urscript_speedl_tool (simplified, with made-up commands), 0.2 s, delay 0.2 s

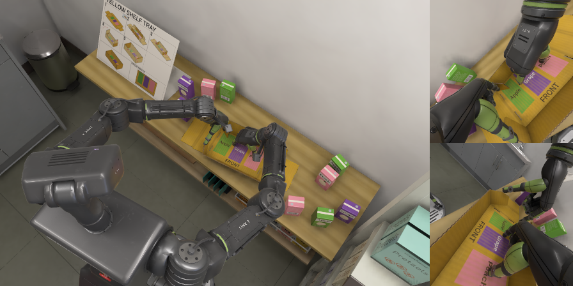R 99 1300 665, 2 100 0, -86 2 51, 51, tips 15 3 126, 12 95 126, 6 44 70, -10 41 63, -21 39 57. L -15 1253 707, -21 95 -22, -63 -31 -71, 71, tips 15 12 123, 15 -104 124, 6 -43 74, -10 -40 66, -21 -39 59. Base. Camera 2116, -1 88 47, 100 1 0

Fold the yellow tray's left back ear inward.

right: speedl(in_tool([0.000, 0.000, 0.000, 0.00, 0.00, 0.00]), a=5)
right: rq_move(100)
right: set_thumb([-0.003, 0.006, -0.001])
right: set_index([-0.004, -0.005, -0.001])
right: set_middle([0.000, 0.000, 0.000])
right: set_ring([0.000, 0.000, 0.000])
right: set_little([0.000, 0.000, 0.000])
left: speedl(in_tool([-0.041, 0.073, -0.025, 0.05, 0.01, -0.08]), a=5)
left: rq_move(68)
left: set_thumb([0.000, 0.000, 0.000])
left: set_index([0.000, 0.000, 0.000])
left: set_middle([0.000, 0.000, 0.000])
left: set_ring([0.000, 0.000, 0.000])
left: set_little([0.000, 0.000, 0.000])
set_base([0.000, 0.000, 0.00])
